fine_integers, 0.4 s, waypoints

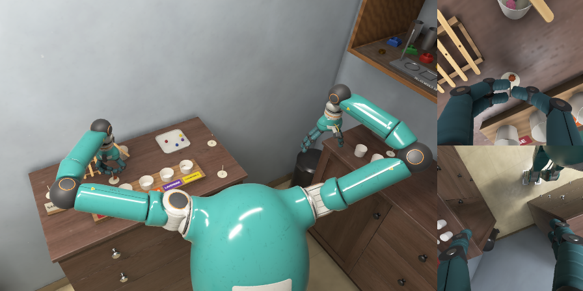R 283 -336 210, 0 0 -100, 0 100 0, 126, tips 0 -75 146, 12 74 147, -12 74 147. L 392 473 41, 0 0 -100, -20 -98 0, 2, tips 0 10 130, 12 -8 131, -12 -10 131. Base. Camera -595 227 1099, 71 -13 -69, -15 -99 4
28296,-33622,20954,-20,31413,-12,12610,0,-7489,14559,1151,7364,14674,-1152,7364,14674,39204,47317,4150,-31244,3233,-13,204,0,1036,12973,1151,-799,13110,-1151,-956,13083,0,0,0

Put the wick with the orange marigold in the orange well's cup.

28294,-33625,20944,-24,31416,-13,12610,0,-7487,14560,1152,7360,14675,-1152,7360,14675,39204,47317,4350,-31232,3317,-13,0,0,753,12875,1151,-344,13005,-1151,-564,12983,-10,12,0
